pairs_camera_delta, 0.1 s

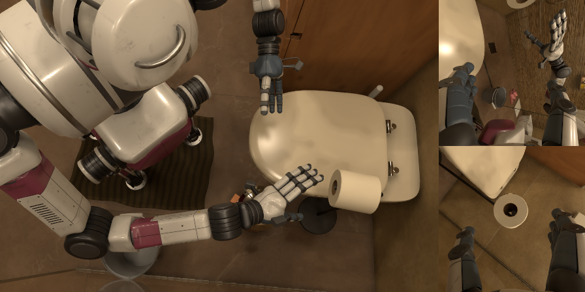R 219 129 874, 89 -18 43, 9 -83 -55, 126, tips 0 -76 145, 23 74 146, 0 74 147, -23 74 146. L 140 -106 967, 2 99 13, -29 13 -95, 126, tips 0 73 145, 23 -71 147, 0 -71 147, -23 -71 147. Camera 1524, 0 -28 -96

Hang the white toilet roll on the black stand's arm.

done
